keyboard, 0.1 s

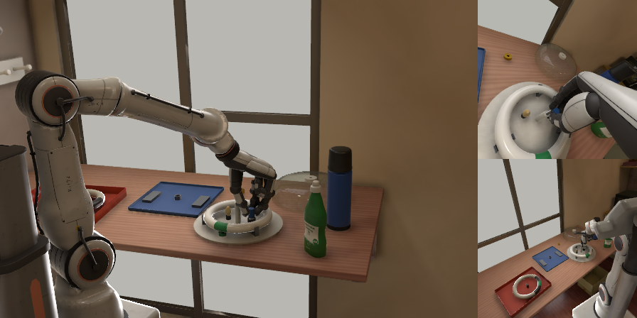R 13 611 1406, -2 100 0, 86 1 51, 7, tips 21 51 176, 34 77 178, 9 81 178, -14 60 80, -31 59 73. Base. Camera 1433, -1 31 95, 100 3 0

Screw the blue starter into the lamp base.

> s1 e1 x7
